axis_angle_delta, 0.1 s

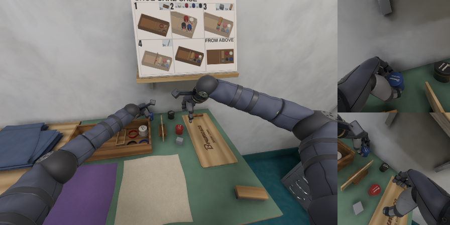R 600 -205 942, 0 0 -100, 100 0 0, 72, tips 15 3 124, 21 90 125, 4 90 125, -12 91 122, -27 92 108. L 773 -24 833, 23 -39 -89, -97 -10 -21, 24, tips 15 -19 124, 16 -74 125, 6 -43 69, -10 -40 61, -21 -40 56. Base. Head -11 37. Camera 136 -17 1323, 78 -16 -60, -20 -98 0

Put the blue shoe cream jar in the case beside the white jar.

right position: 0.0 0.0 0.0; gripper: 7.2; thumb: 0.0 0.0 0.0; index: 0.0 0.0 0.0; middle: 0.0 0.1 0.0; ring: 0.0 0.0 0.0; little: 0.0 0.0 0.0
left position: -0.1 0.1 0.5; rotation: 0.00 -0.01 -1.00 0.5; gripper: 0.9; thumb: 0.1 -1.5 -0.3; index: 0.2 1.4 -0.3; middle: 0.0 0.0 -0.2; ring: 0.0 0.0 -0.2; little: 0.0 -0.1 -0.2
base: 0.0 0.0 0.0
